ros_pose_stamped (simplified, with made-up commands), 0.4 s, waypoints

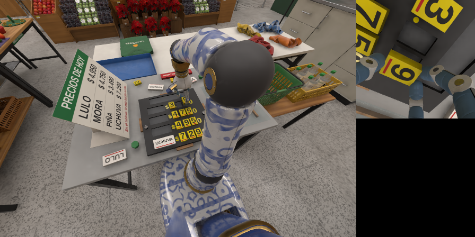R 438 -41 52, 1 -11 -99, 100 -1 1, 35, tips 0 -49 146, 11 8 149, -11 7 149. Base. Camera 7 130 533, 52 -17 -84, -30 -95 0
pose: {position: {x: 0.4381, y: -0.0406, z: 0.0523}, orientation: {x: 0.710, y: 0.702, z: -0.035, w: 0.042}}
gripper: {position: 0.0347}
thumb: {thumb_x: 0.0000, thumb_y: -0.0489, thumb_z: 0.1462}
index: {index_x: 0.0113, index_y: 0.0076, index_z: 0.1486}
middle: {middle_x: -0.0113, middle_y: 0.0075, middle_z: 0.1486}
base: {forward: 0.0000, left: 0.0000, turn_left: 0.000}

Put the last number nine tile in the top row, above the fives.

pose: {position: {x: 0.4390, y: -0.0409, z: 0.0499}, orientation: {x: 0.710, y: 0.702, z: -0.033, w: 0.043}}
gripper: {position: 0.0198}
thumb: {thumb_x: 0.0000, thumb_y: -0.0434, thumb_z: 0.1460}
index: {index_x: 0.0093, index_y: 0.0044, index_z: 0.1476}
middle: {middle_x: -0.0092, middle_y: 0.0044, middle_z: 0.1475}
